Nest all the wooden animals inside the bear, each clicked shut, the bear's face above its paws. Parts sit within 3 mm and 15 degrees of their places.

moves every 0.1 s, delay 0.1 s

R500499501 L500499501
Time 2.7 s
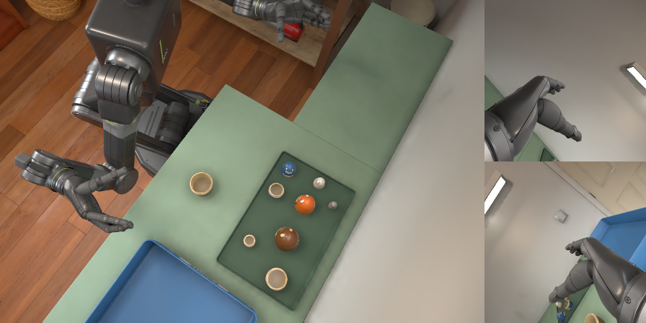C571 R435671288599493514514501401096t515488623i521606624m504606625r487607622l472604602e400750324 L538659392524483404409529472096t515512623i521394624m504394625r487393622l472396602e510733483

R500496501e492498505 L499495501e489511484
R499488501e479491514 L498487501e470521461
R498479501500500499500e469481519 L498478501499500499500e455519446
R498474502e467475519 L499474502e453507445
R500475502e469474517 L501476502e456497448
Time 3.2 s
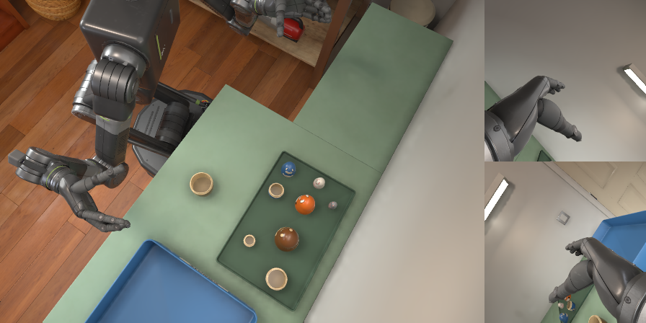C571 R434666288599492514514501401096t515488623i521606624m504606625r487607622l472604602e393746328 L537653391523482404409530472096t515512623i521394624m504394625r487393622l472396602e500738471

R502479501e473475517 L503482502500500501500e458492455
R503488501500500501500e477481518 L504491501e462493462
R503496501e483490513 L504499500500499501500e473497472
Re491497506 Le487501484
hold
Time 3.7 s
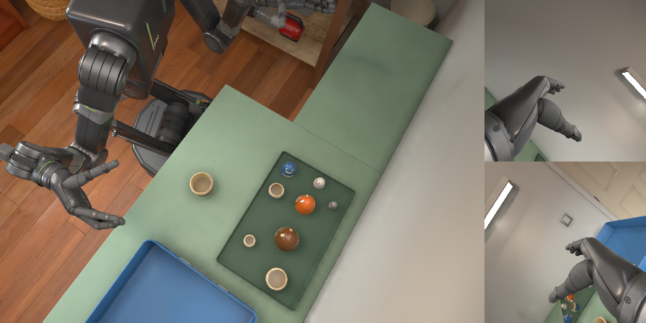C571 R435659288599493514515502401096t515488623i521606624m504606625r487607622l472604602e379736336 L537647392524483405409529472096t515512623i521394624m504394625r487393622l472396602e480736449

L502498501500500500500
hold
B500499499
B499496490
B498489473
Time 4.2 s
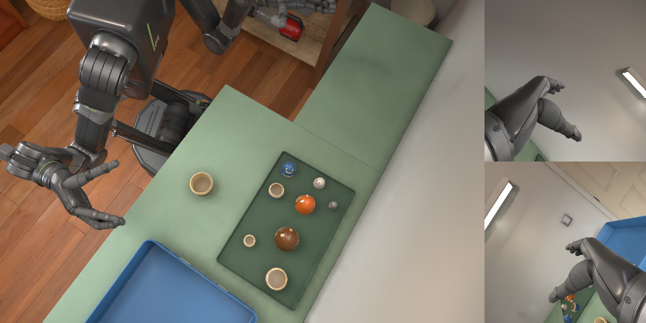C571 R434659288599493514514501401096t515488623i521606624m504606625r487607622l472604602e379736336 L537647391524483404409529472096t515512623i521394624m504394625r487393622l472396602e481736449

B496481455
B494474443
B493472437
B494473439
L501500503 B495477447
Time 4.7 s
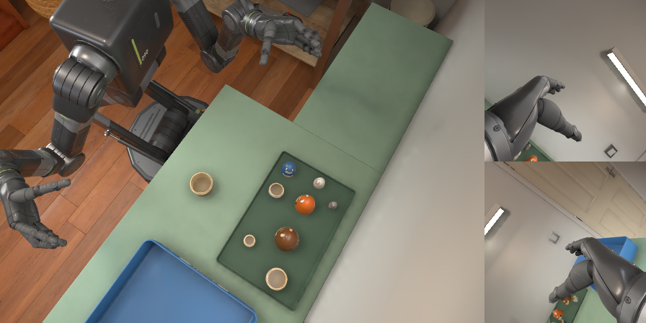C571 R400660276600492494494502400096t515488623i521606624m504606625r487607622l472604602e356736335 L522647356504483402405529491096t515512623i521394624m504394625r487393622l472396602e478736424

B496484462
B498493481
hold
hold
hold
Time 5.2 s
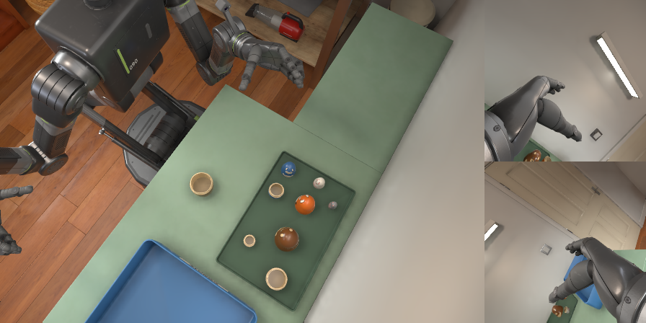C571 R389659275599493487487501401096t515488623i521606624m504606625r487607622l472604602e348736336 L516647346497482402404529498096t515512623i521394624m504394625r487393622l472396602e477736417

hold
hold
R501499500
hold
hold
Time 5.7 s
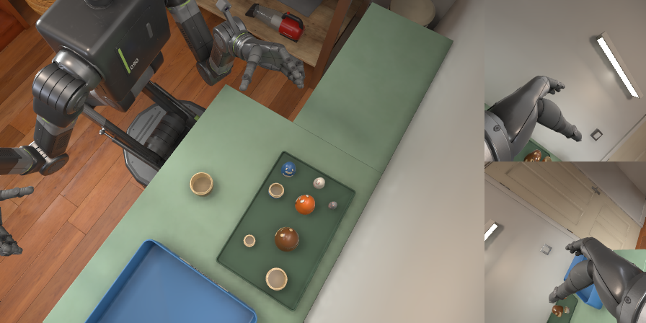C571 R388659274599493487487502401096t515488623i521606624m504606625r487607622l472604602e348736336 L515647346497483402404529498096t515512623i521394624m504394625r487393622l472396602e476736417

hold
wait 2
Ri498500500m500487500r500495501
Ri496500500m500461491r500472499l501485506
Ri495500500m501444468r501440477l505454502
Rm502454454r502442452l507437477
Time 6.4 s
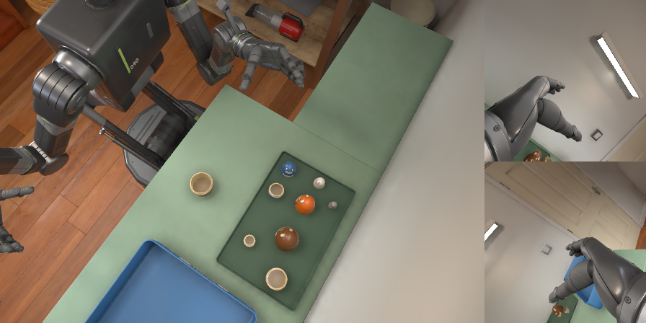C571 R388659274599493487487502401094t515488623i519606624m504589624r487597623l472601604e348736336 L515647346497483402404529498096t515512623i521394624m504394625r487393622l472396602e476736417

Ri498500500m502478460r505467448l506454454
Rr502492472l504483460
Rl501499481
Rr500500498l500501494
Rr500501496l500500496
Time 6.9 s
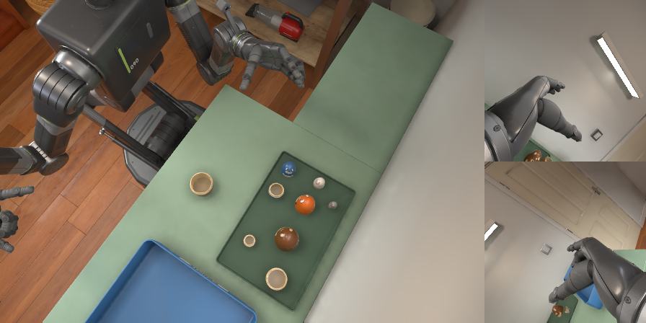C571 R388659274599493487487502401072t515488623i515605624m506544575r490539570l478539564e348736336 L515647346497483402404529498096t515512623i521394624m504394625r487393622l472396602e476736417

R503499500
R505500499500499500500
R509501498501498499500
R512501496501496499500e506502493
R515501495502495499500e509502489
